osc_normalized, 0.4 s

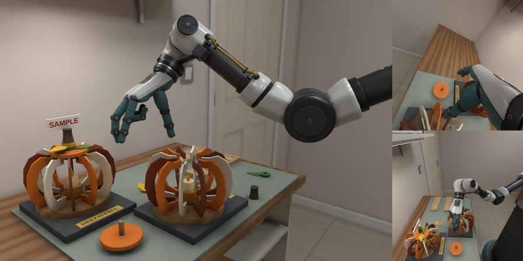R 631 -192 244, -4 13 -99, 73 68 6, 96, tips 15 -12 123, 24 106 124, 7 106 125, -10 40 66, -21 39 59. Base. Camera 414 421 422, 17 -95 -25, -98 -18 1

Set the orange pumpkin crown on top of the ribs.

[0.039, 0.045, -0.066, -0.016, 0.006, -0.075, -0.49, -0.001, 0.105, 0.002, 0.003, -0.098, 0.008, 0.000, -0.088, 0.001, 0.000, 0.000, 0.000, 0.000, 0.000, 0.000, 0.000, 0.000, 0.000]
